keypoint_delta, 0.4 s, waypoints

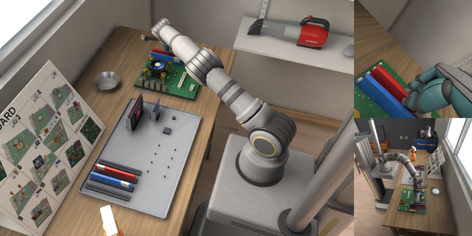R -5 870 1109, 1 100 3, 32 -3 95, 2, tips 13 32 105, 20 47 106, 6 47 106. Base. Camera 926, 2 76 65, 100 -3 0

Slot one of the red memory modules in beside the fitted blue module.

R500507500502501504499501495t502510497i499494498m499494497 B500500500
